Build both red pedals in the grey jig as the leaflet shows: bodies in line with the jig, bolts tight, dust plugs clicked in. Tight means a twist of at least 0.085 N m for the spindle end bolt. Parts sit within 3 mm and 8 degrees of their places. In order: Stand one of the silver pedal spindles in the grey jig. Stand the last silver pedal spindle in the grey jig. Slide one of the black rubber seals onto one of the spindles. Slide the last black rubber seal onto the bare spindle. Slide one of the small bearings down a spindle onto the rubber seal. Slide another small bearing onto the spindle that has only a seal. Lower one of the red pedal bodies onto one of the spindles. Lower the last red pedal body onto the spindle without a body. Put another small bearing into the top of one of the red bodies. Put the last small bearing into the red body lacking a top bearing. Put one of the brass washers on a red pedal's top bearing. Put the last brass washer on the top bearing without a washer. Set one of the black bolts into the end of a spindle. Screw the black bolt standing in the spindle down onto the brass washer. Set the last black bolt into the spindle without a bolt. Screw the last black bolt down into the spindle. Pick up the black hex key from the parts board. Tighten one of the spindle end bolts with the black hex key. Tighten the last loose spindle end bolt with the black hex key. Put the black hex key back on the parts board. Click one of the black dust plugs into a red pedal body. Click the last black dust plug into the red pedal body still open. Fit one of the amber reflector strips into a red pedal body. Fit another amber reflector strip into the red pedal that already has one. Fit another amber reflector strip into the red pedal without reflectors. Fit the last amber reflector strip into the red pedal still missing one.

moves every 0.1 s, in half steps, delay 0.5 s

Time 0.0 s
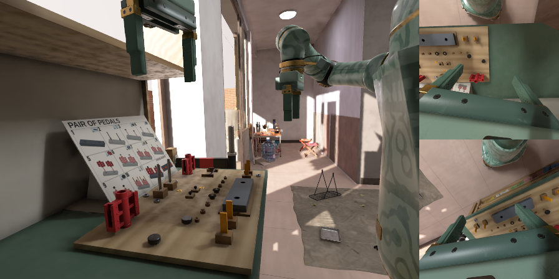C508 R561513414501600500449500414110e612475462 L483489341499600500448500414110e487450270

hold
B501500505
B505500519
B510500536
R497500498 L497502498 B514499551
B516499559
B516500562
B515500558
L501498498 B513500547
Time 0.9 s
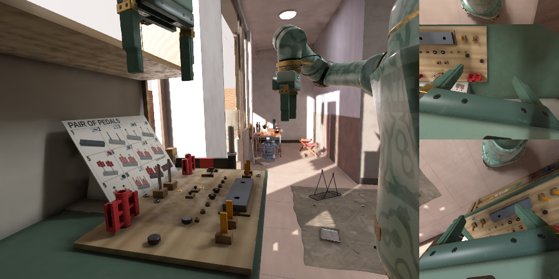C508 R557513413501600500452500412110e607475463 L482488338499600500452500412110e487450268

B509500532
B504500515
hold
hold
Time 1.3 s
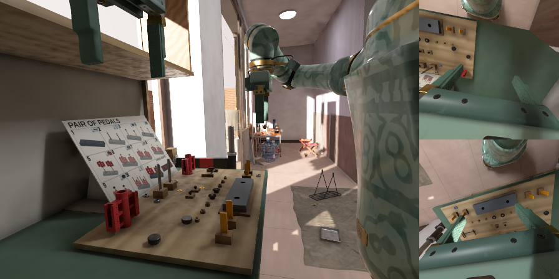C508 R535514407501600500469500405110e578475464 L475489319499600500468500405110e492450252

hold
hold
hold
R504498498498502499500
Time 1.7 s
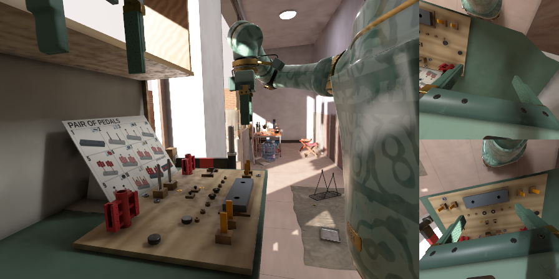C508 R526514402501600500476500403110e561475463 L473489310499600500476500403110e497450243

R503500495496504500500
R502502489494506499500e503500502
R504502486492510497500e505498503
R506500483488514497500e510498504
